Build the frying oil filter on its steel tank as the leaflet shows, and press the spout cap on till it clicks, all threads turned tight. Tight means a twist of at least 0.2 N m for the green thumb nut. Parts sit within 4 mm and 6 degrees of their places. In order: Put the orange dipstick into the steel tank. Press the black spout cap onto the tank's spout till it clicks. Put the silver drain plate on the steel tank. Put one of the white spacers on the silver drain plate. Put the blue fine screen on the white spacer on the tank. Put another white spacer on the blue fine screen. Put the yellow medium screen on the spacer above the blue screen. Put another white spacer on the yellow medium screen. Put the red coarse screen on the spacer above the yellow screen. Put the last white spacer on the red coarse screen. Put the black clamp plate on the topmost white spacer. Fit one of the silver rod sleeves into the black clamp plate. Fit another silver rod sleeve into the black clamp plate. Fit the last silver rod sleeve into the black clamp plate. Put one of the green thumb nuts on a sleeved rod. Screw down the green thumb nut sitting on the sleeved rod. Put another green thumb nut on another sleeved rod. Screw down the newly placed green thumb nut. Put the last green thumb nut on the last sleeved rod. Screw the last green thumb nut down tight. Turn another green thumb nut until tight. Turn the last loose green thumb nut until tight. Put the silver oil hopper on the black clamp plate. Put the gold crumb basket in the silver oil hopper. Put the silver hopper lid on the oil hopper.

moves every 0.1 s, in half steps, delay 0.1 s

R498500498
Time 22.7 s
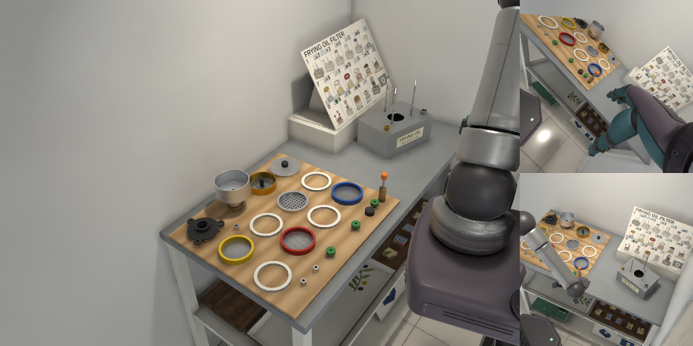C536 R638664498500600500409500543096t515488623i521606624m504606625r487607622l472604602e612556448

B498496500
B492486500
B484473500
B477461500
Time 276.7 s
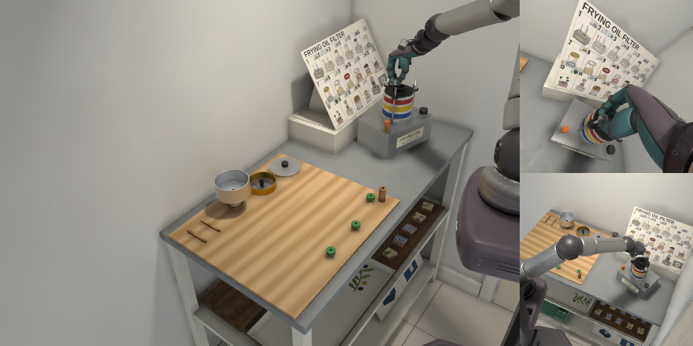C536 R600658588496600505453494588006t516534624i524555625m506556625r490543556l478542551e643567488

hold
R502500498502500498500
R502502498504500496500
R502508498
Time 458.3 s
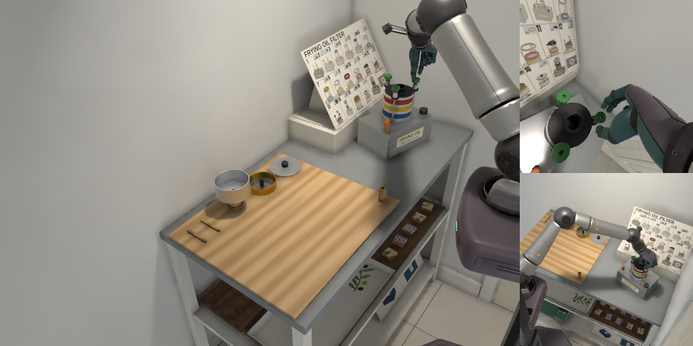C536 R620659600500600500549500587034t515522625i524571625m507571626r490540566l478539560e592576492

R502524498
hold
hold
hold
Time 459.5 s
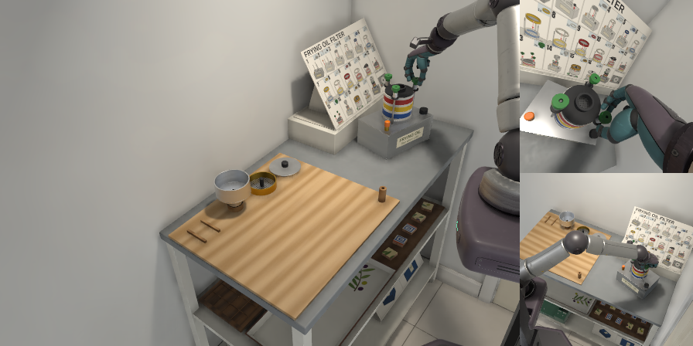C536 R620665600502600498458502591031t515523625i524570625m507570625r490540566l478539560e633573496

R504492498502382504500t500505500i500495500m500496500
R504496498500386504500t500505500i500495500m500496500
R504498498500414504500t500501500i500495500m500496500
R504500498500454502500t499500499i500496500m500496500
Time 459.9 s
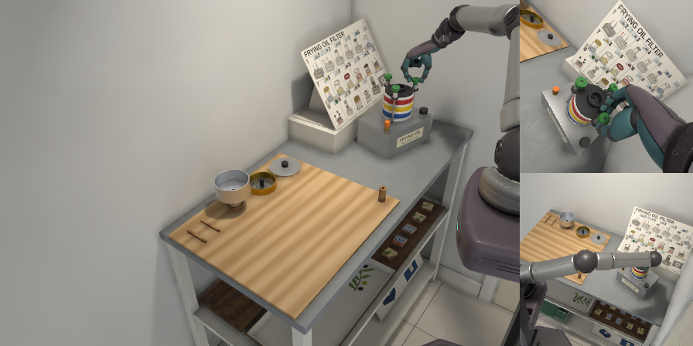C536 R620663600501600500410501544024t517526625i524565625m507566625r490540566l478539560e647590504

R500500496500510500500i500497500m500496500
R500500496500558500500t500509498i499497499m499498499r500500499l501500499
R502498494500594500500t501519496i499494498m499496498r500500497l501500497
R502498496500618500500t504527492i498490496m499492496
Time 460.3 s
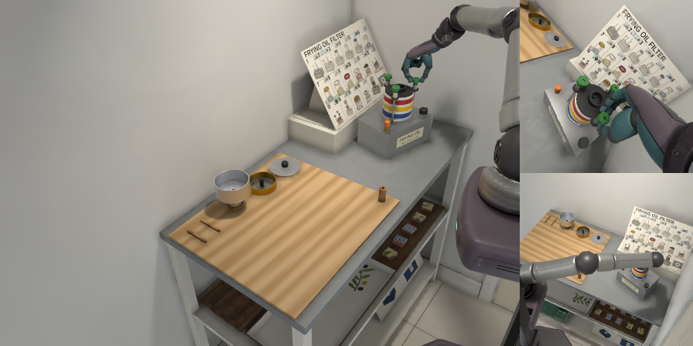C536 R620664600501600500418501557019t513528624i524562625m506563625r490540565l479539559e647587502

R500500496500630500500i498489496m500491496r500500497l501500497
R500500496500628500500i498487496m500489496r500500497
R500500496502620500500t507524492l501500498
R502500496502616500500r500500497l500500498
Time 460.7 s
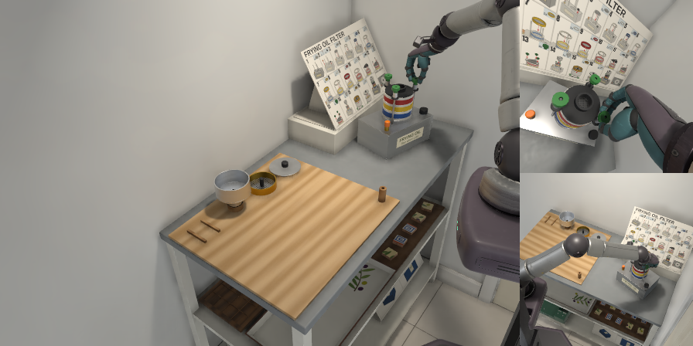C536 R620664600500600499470501595018t512530624i524562625m507564625r490540562l479539556e636574496

R502500496502614498500
R502500498500616498500t509523492i497487495m499488495r500501497l500500498
R502498498500622498500
R502498498500628496500i497486495r500501498l500501498
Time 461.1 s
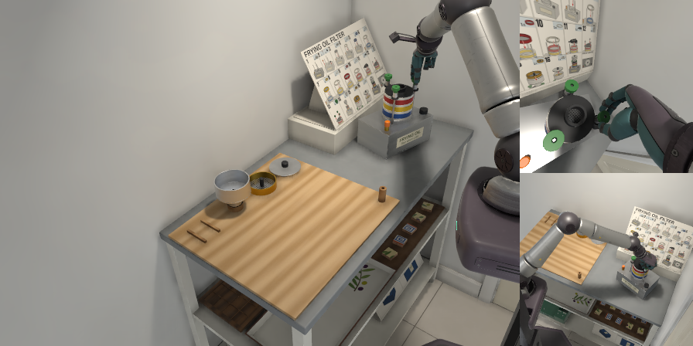C536 R620664600498600499536502593017t514530624i525562625m507564625r490540559l479540553e605573495

R500496496502634496500
R500496496502634496500
R500496496500618496500m499490496r500501499l500501499
R500498496500598496500
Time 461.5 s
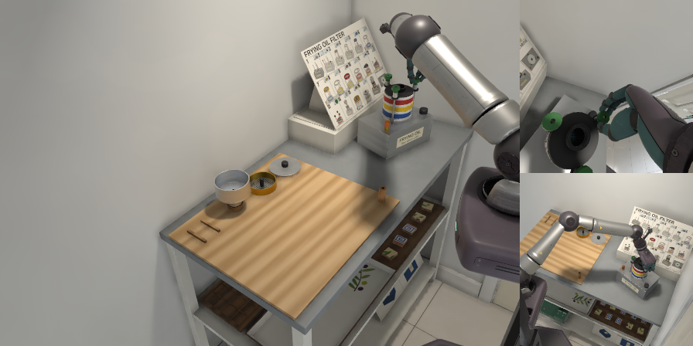C536 R620664600498600500591501541018t514530624i525562625m506563625r490541557l478540552e584591499

R502498496498584498500
R502498494498568498500t505514496i498493498m500494498
R501498492498544498500t500501500i500501500m500499500
R501498490498512500500t500498500i500504500m500501500
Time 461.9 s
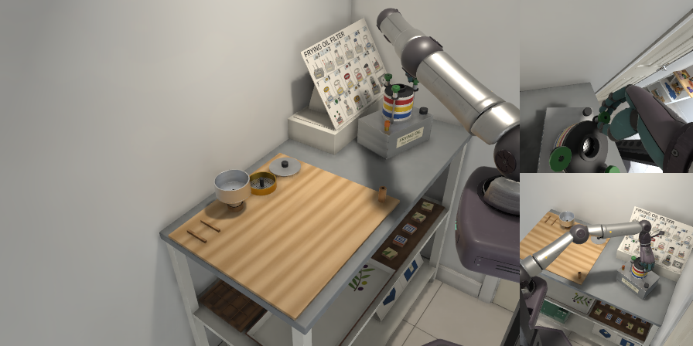C536 R621664601500600500600500493018t514529624i525561625m506564625r490542556l478541551e594610510

R499498492500476500500t501496500i500506500m500503499
R499498492500448500500t501495499i500508500m500506499r500499502l500499501
R498498494500430500500m500505500r500499504l500500503
R500498496500412500500t500498500i499503500l500499503
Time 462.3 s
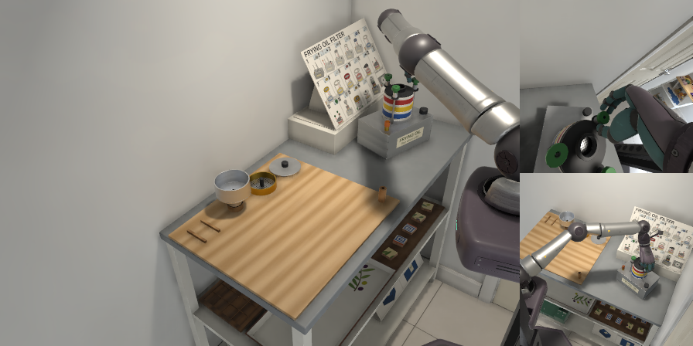C536 R620664600500600500600500510029t515524624i525568625m506569624r490541558l478541552e589605507

R500498498500396500500r500500506l501499506e471408440
R500498496502386500500t500501500
R500498496502382498500t501505500i500495500m500496500r500500505l501499504
R500500496502382500500i500491500
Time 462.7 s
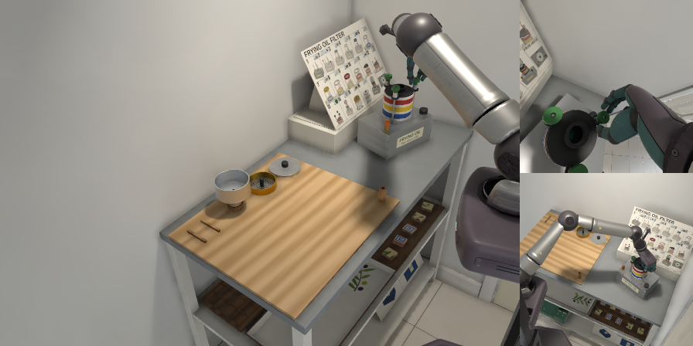C536 R620664600499600499576502565031t515523624i524570625m506570625r490540564l479540558e584589498

R500498496502390500500t500504500i500496500m500496500
R500494498504426500500t500504500i500501500m500496500
R498492498504472500500i500501499m500496500
R496496498502530500500t500504500m500496500
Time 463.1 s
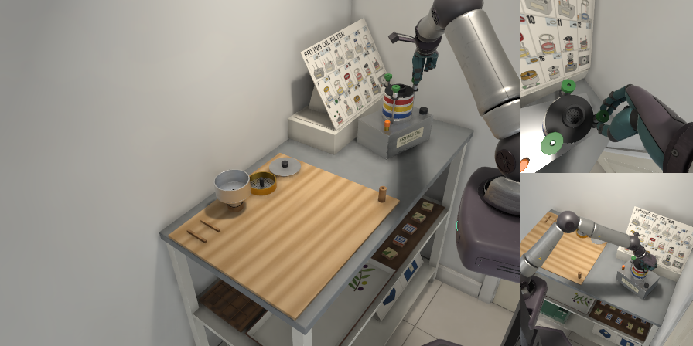C536 R621664600500600499530501595021t515529624i524566625m506564625r490540566l479539559e601574494

R498498498500576500500t500505498i499496499m500499499r500500499
R498498498500604500500t502512496i499492498m500495497r500500497l500500498
R496494498502614498500t503520493i498489497m500491495
R498494498502616498500t506521493i498489498m499489496r500500497l501500497
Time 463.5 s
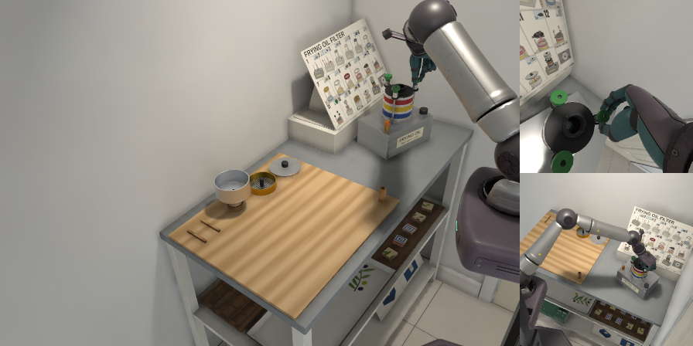C536 R621664600499600499573501569017t511531623i524564624m507564624r490540564l479539558e585586496

R500494498502614498500t508521493m499489496r500500497
R500494498500604498500t510521493i498490497l501501497
R500496498500592498500r500500497
R500496498500578498500t508516495i499493498m500492497l500500499
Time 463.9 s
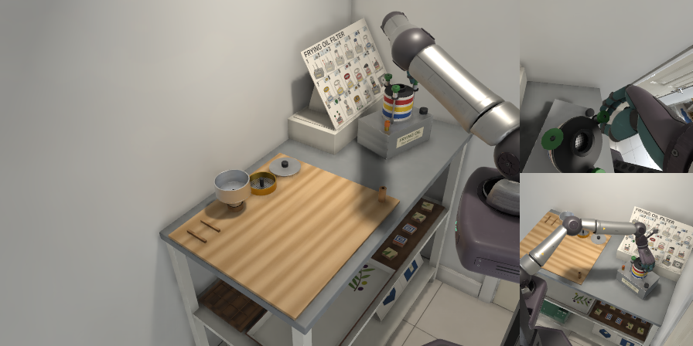C536 R620664600500600500599500513016t510531623i524563625m506563625r491540560l480540554e586603505

R502496496500554500500t503506499i500498500m500497499r500500501l500499501
Rt501499500i500501500m500501500
Rt502497500i500504500m500503499
R500496496498504500500t502495500i499506500m500505500
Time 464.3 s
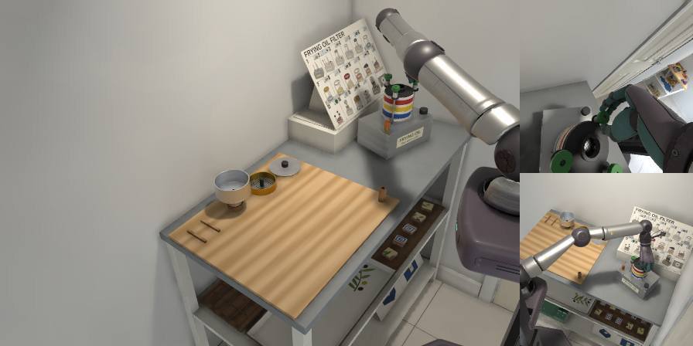C536 R620664600500600501600500491019t507530623i524564625m506565625r491540561l479539555e594611510

hold
Rm500502500
Rt503498501i500501500r500500502l500500502
Rt504498501l500500503
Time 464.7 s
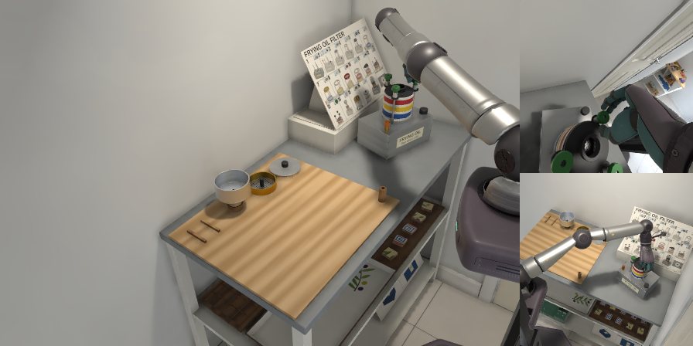C536 R620664600500600499599500489029t510525624i523569625m506569625r491540562l479539556e596612512

Rt504499501m500501500
R502498496t503500500r499500502
Rt502500500l500500501
Rr500500502l500500501
R502498496502488500500
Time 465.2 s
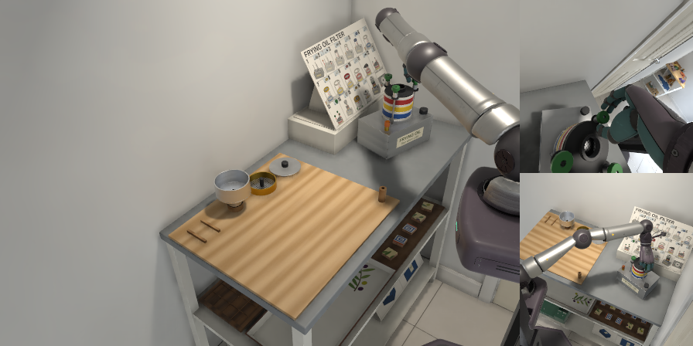C536 R620664600500600499599500489030t515524624i523570625m506570625r490540565l479539559e596612512

R502498498502466500500r500500501
R500496496500444500500
R500496494500430500500
R502496496500412500500
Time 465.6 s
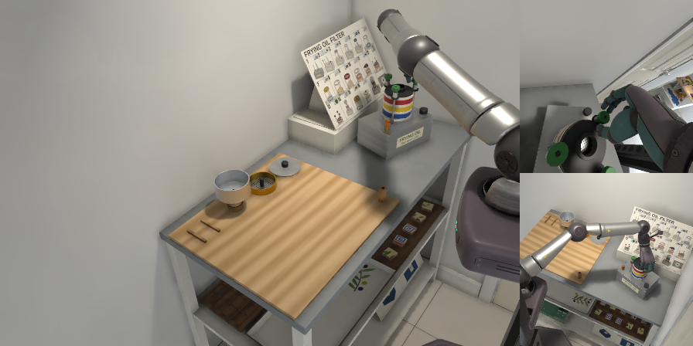C536 R620664600500600500599500511030t515524624i523570625m506570625r490540566l479539559e588606507

R502498496502396500500
R502498496502384500500
R502500494502378500500
R502500496502378500500
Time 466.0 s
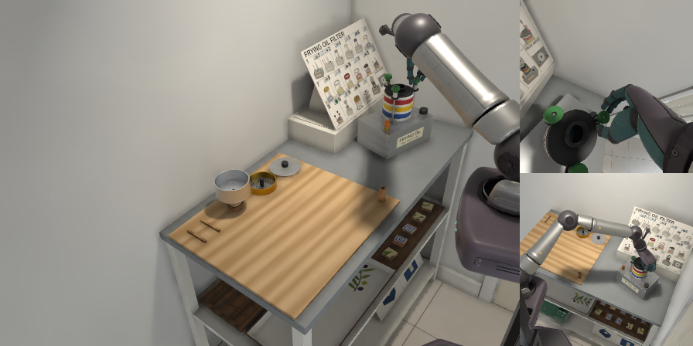C536 R620664600499600499575501566030t515524624i523570625m506570625r490540566l479539559e583590498

R502498496502380500500
R500496498504382500500
R500492498504384500500
R500490500504384502500
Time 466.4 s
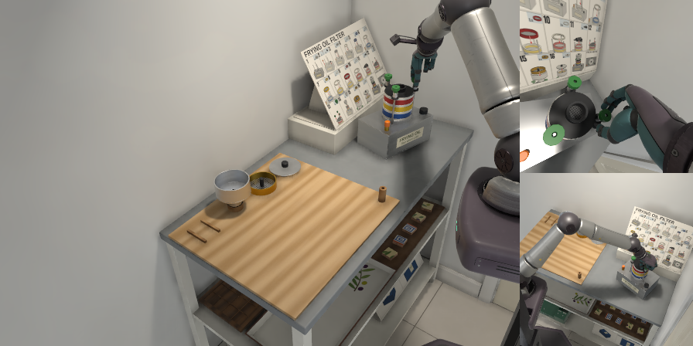C536 R620665599500600498514502599030t515524624i523570625m506570625r490540566l479539559e605573495

R500488500504380502500
R502486502504378504500
R504488502502376504500
R506490500502382504500
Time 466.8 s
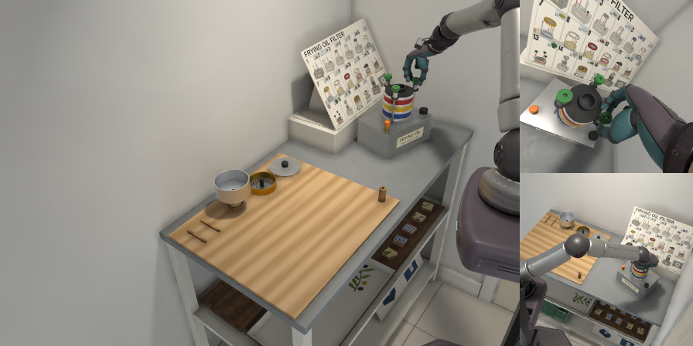C536 R619664600502600499439502579030t515524624i523570625m506570625r490540566l479539559e641579499

R506494498500388504500
R506496498500406504500t500505500i500495500m500491500
R506498496500440504500
R504498496t500499500i500495500m500496500
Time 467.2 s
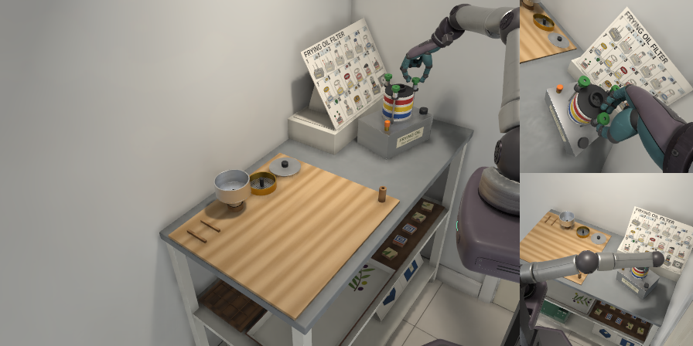C536 R620664600501600500407501537025t515525624i524567625m506565625r490540566l479539559e646593506

Rt500498500i500495500
Rt500505499i500499499m500498499
R502498496500502500500t502519495i499493498m500491497r500500498l500501499
Rt503530489i498488495m499485494r500500497l501500497
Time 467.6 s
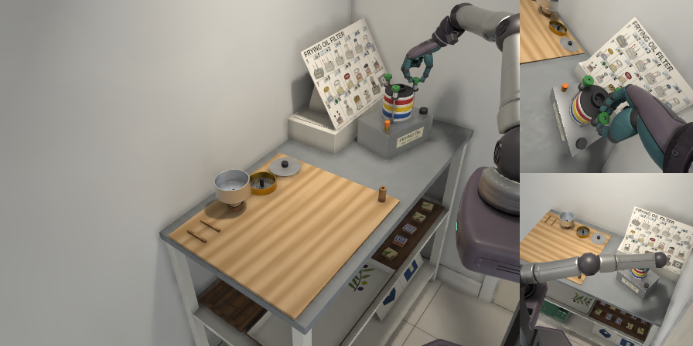C536 R620664600500600500405500531021t515527624i524563625m506563625r490540566l479539559e646598508

Rt503525492i498489497m499487495r500500497l501500497
R500496498500508500500t503527490i498487496m499485494r500500497l501501497
R500496498500522500500t504532487i498485494m500484492r500500497l501500498
R500498498500534500500t505535485i498484494m500483492r500500497l500500498
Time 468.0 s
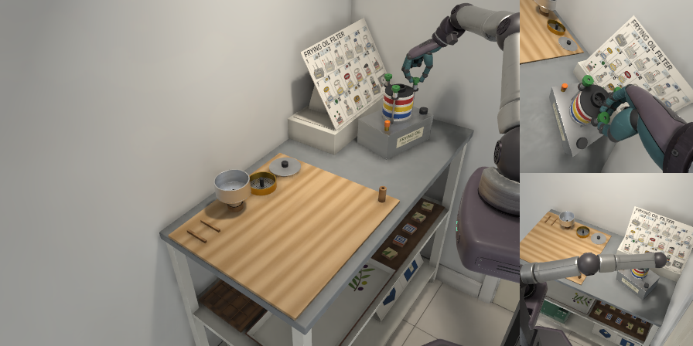C536 R620664600500600500406500533017t514529624i523562625m505562625r490540562l479540556e646597507

R500498498500542500500t506538482i497482493m500480490r500500497l500500498
R502498498500546500500l500500498
R502498496500548500500t508536485i497485494m497481491r500501498l500501498
R502498494500542500500t509533487i497487495m494482492r500501498
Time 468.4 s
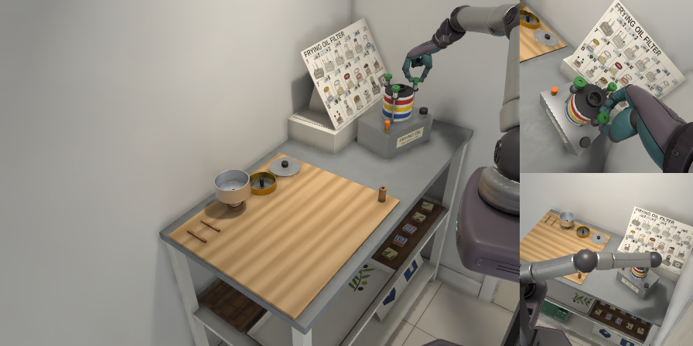C536 R620664600500600500417500555017t511529624i524560625m511562625r490540559l479540553e647589503

R502498496500528500500t511529489i498490496m496484493l500501499
Rt512525492i498491497m500486494r500501499l500501499
Rt512523493i499491497
R502498498t511522493i498492497r499501499l500501499
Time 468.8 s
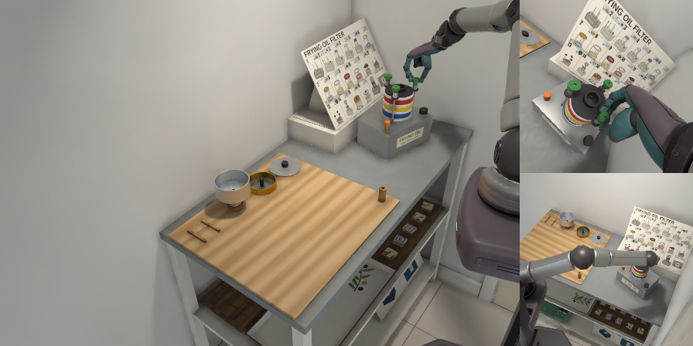C536 R620664600500600500426500567018t511529624i524561625m506563626r490541557l478541551e646583500

Rt510521493m499487494r499501499
R502498498502502500500t509522493r499502499
R502498498502522500500t509525491i498490496m499485493
R502498498500544500500t509528490i498488496m499483493r500501500
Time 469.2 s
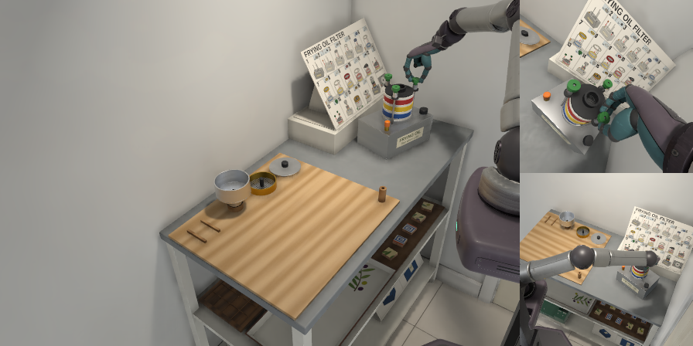C536 R620664600500600500428500569018t513529624i524562625m506563625r490543556l478542551e646583500

R502496498500546500500t509530488i498487495m499483492
Rt510530488i498486495m499482492
R502498498
hold
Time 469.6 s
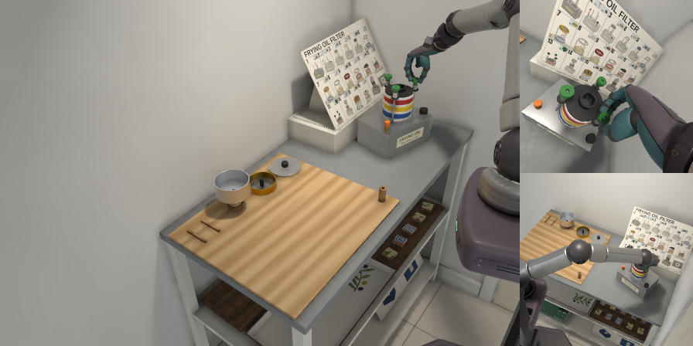C536 R620664600499600500443500582017t514529624i524561625m506563625r490543556l478542551e642578498

hold
R502498498500526498500t507528489i497488496m500483492
R504496498500548500500t504526490
R504496498500544500500
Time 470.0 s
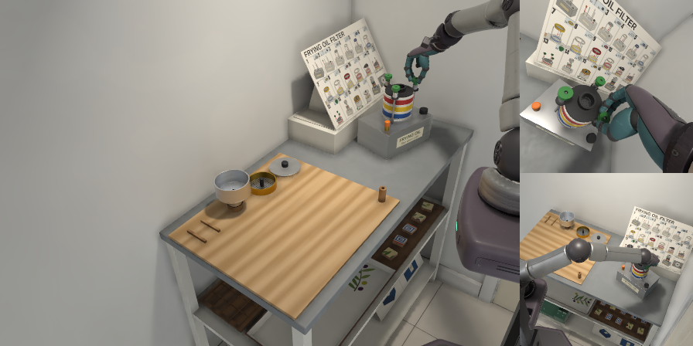C536 R620664600500600500449500586016t518530624i524560625m506562625r490543556l478542551e641577498

R504496496500526500500t504525491i498490497m499484493
Rt504524492i498491497
Rt504523492i498492497
Rt504521492m498486493
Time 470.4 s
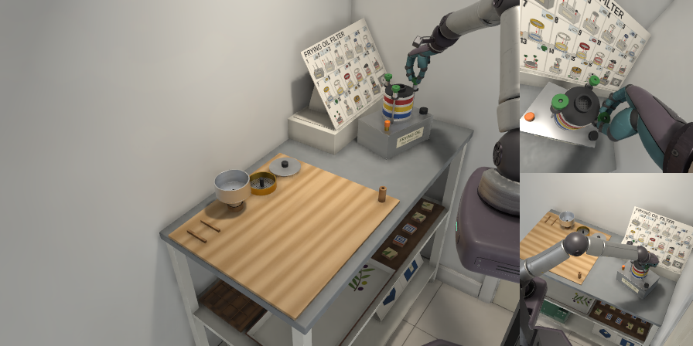C536 R620664600499600500463500593016t516530624i523560625m507563626r490543556l478542551e635573496

Rt505520493i498493497m498486494
R504498498t502510497i499496499m499493497
Rt500499500i500499500m501499500
R504500498t500498500i500502500m501502500
Rt501496500i500504500m501504500
Rt500494500i500507500m500507499r500499502l500499501
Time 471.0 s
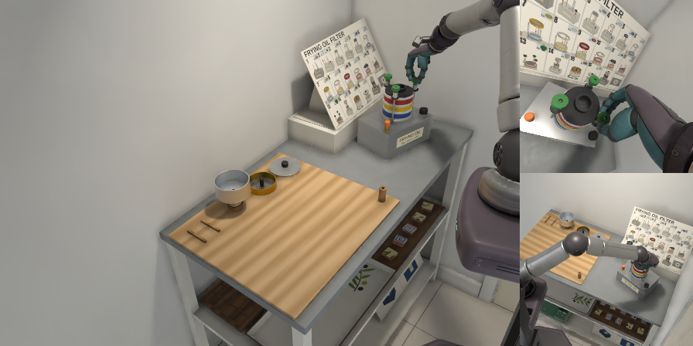C536 R620664600500600500464500593021t516528624i524563625m507566626r490543556l478542551e635574496

Ri500508500m499505499r500500504l501497503
Rt499498500m499502500r500499505l500499504
Ri500502500r500499503l500499503
Ri500499500r500497504l501499505
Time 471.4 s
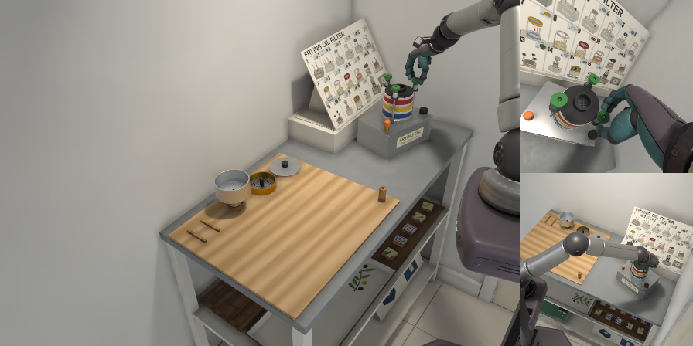C536 R620664600500600500464500593033t515523624i524571625m507571625r490542560l478540554e635573496

Rt500501500m500499500
Rr500499503l501500504
Rr500500502
hold
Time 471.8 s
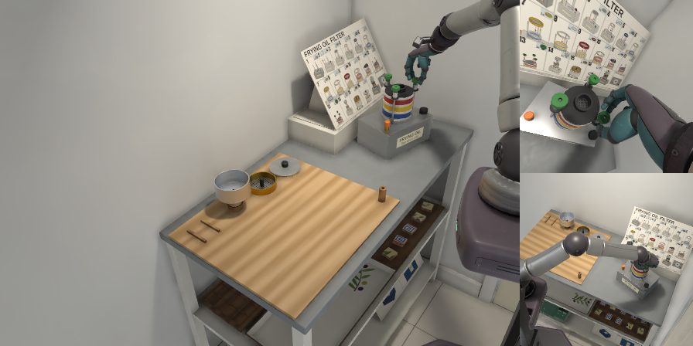C536 R620664600500600500463500593031t515524624i524569625m507570626r490540565l479539559e635573496

Rr500500501
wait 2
Rt500509500i500491500m500494500
R502496498
R502496498500502500500t500504500i500495500m500494500
Rm500498500
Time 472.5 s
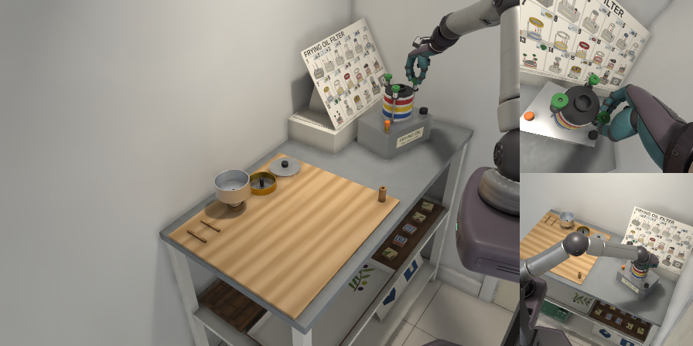C536 R620664600500600500463500593020t515529625i524563626m507565626r490540566l479539560e635573496

Rt501517494i498492497m499491496r500501499l500500498
Rt503532486i497485494m499485492r500500497
R502496496502502500500t505539481i497481492m499481490r500500497l501500497
R502496498502504500500m499481490r500500497
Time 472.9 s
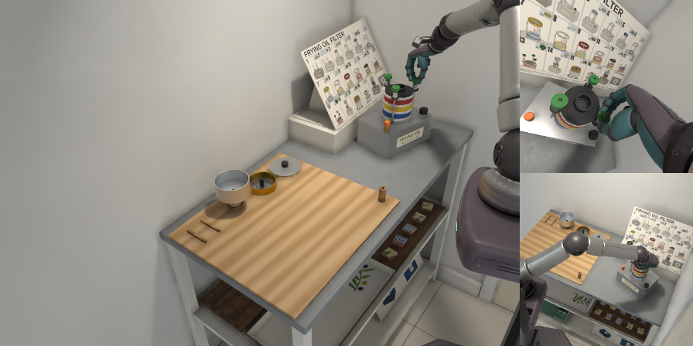C536 R620664600500600499464500593016t516531624i523562625m506564625r490540564l479539558e635573496

R502496498500518500500t504538480i497480492m499480490r500500497l501501497
R502496498500532500500t504537482i497481493r500500497
R502496498500542500500t504534484i497483494m499482492r500500497l500500498
R502496498500546498500t504532486i497485494m497483492r500501497l500500498
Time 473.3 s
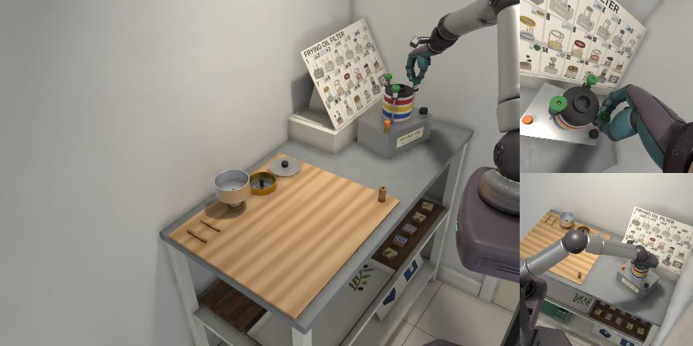C536 R620664600500600500472500596016t515531624i524561625m508564625r490540560l479540555e631572495

R502496498500546498500t505528489i497488496m497485494l500500498
R504496498500544498500t506524491i497491496m498486494r500501498l500501498
R504496498502532500500t508521492i498492497m500487494r500501498
R506496498t509520494i498494498m500487495l500501499
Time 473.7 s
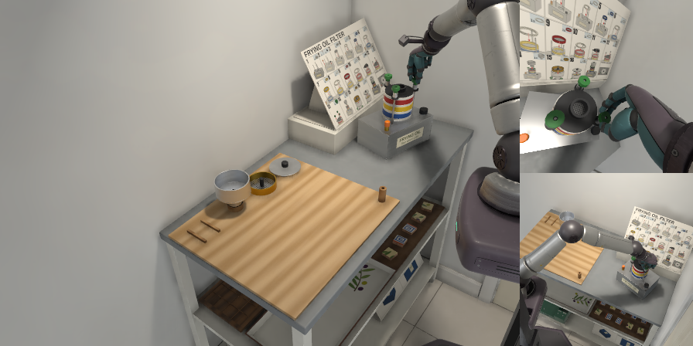C536 R620664600500600500498500600016t511531624i524560625m506566626r490541557l479540552e618570495

Rr499501499l500501499
Rt510523492i498491497m498485494r499502499
hold
hold
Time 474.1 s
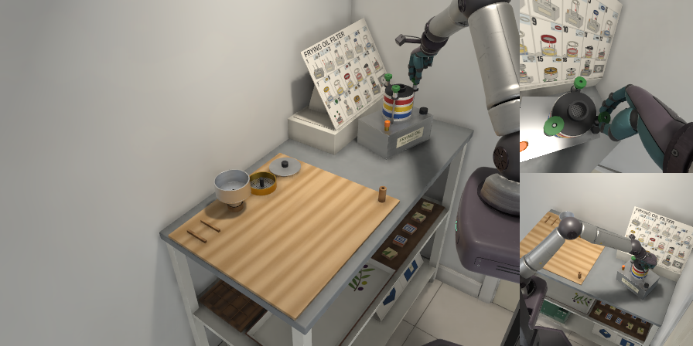C536 R620664600500600500506500600017t512531624i524560625m506566626r490543556l478542551e615570494

R504498498498526500500t509525491
R504498498498548500500
R502496498500546498500
Rt510524491i497490496
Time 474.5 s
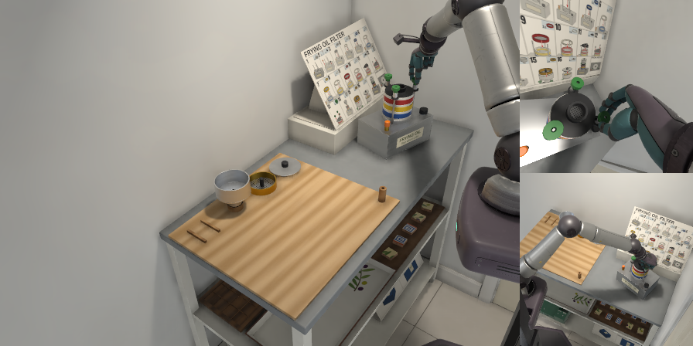C536 R620664600499600499517501599016t513531624i525561625m505564625r490543556l478542551e609572494

hold
hold
hold
R504498496500526500500
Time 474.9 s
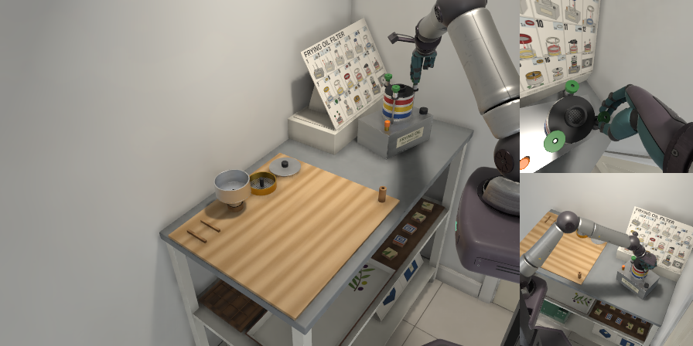C536 R620664600500600500528500596016t513531624i525561625m505564625r490543556l478542551e603573494

R504496496500546500500
R504496496500544500500
Rt510525490i497488495
hold
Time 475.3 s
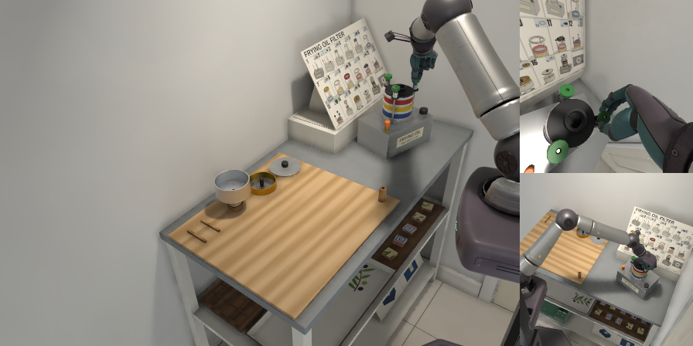C536 R620664600500600500545500589016t513531624i525561625m505564625r490543556l478542551e595577494

R504496496500504500500
Rt511526490i496487496m500486494
hold
hold
R504496496500520500500t511525490i497488495m500487494
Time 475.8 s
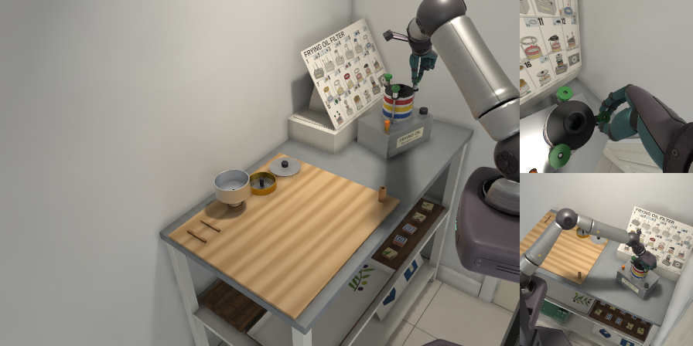C536 R620664600500600500549500587016t513531624i525561625m505564625r490543556l478542551e593577494

R504496496500534500500t511523491
R504496496500532498500t511522492i497489496m500488495
Rt512522492
hold
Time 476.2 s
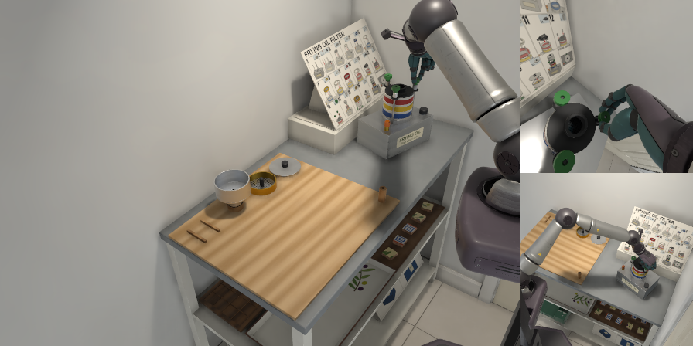C536 R620664600500600500561500580016t512531624i525560625m506565626r490543556l478542551e588581495

hold
hold
R506496496500520500500t514522492
R506496496500534500500
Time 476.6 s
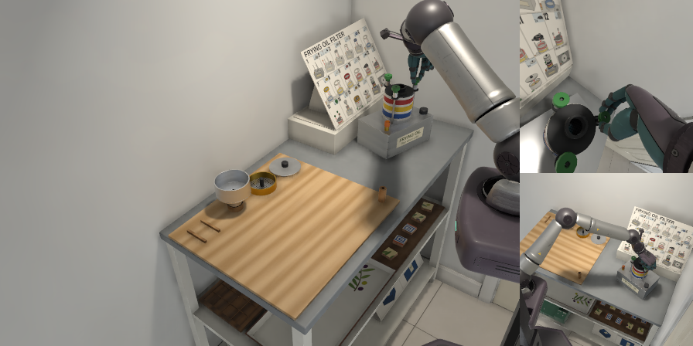C536 R620664600500600500563500578016t512531624i525560625m506565626r490543556l478542551e587582495

R506496496500532500500
hold
R507498491498510500500t506520492i497489496m500483493
Rt500517493m500482492
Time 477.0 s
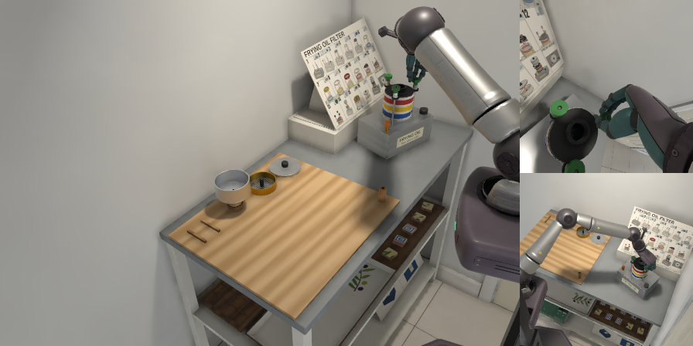C536 R620664601500600501573500569004t526541621i523556624m505564625r490543556l478542551e584586496

Rt491510496i499494498m500487495
Ri499495498m500488495
R503498492t494508497i499496498m500489496
Rt493502499i499500499m500493497r500499502l500499501
Rt491490503i500508501m500500499r500498506l500499503
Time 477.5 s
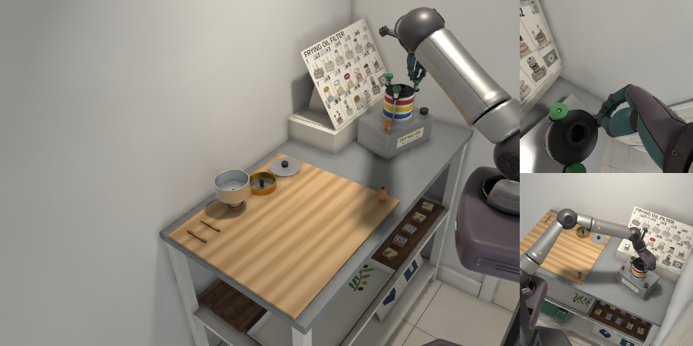C536 R620664601500600501574500567001t526543621i523555624m506563626r490543556l478542551e584586496

R503500492t490482504i501513502m500506500r500499506l501498507
Rt489481504i501513502m501506500r500499507l501499504
Rt488484502i500508501m501505500
Rt494493500i500503500m500502500r500499503l500500502
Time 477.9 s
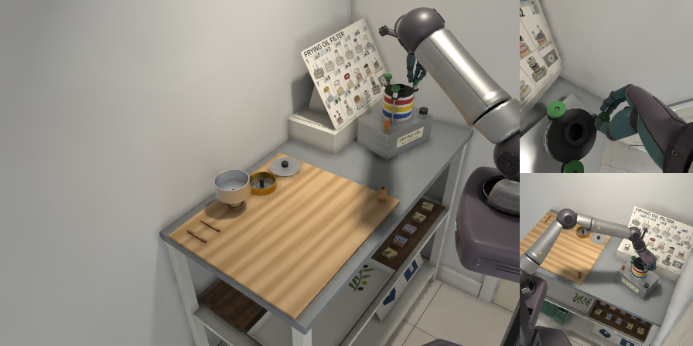C536 R620663600500600500574500567025t519528625i524567625m506568626r490541563l478540557e584586496

Rt499500500
Rm500499500r500500501
Rt501502500l501500501
R502498496
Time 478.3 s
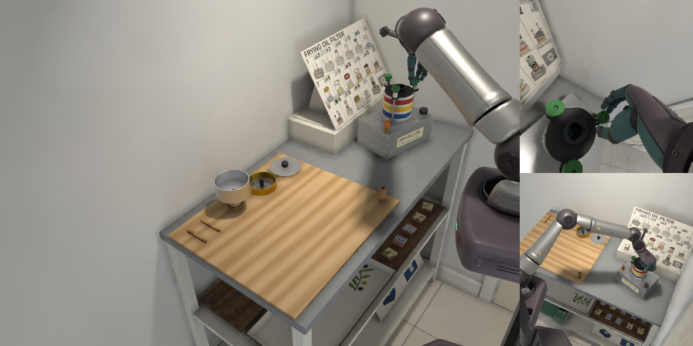C536 R620664600500600500574500567031t514523625i524570625m507570626r490541566l479539559e584586496

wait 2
Rt501506500i500495500m500495500
hold
R502496498t500506500i500494500m500494500
R502496498500502500500t500506500i500494500m500494500
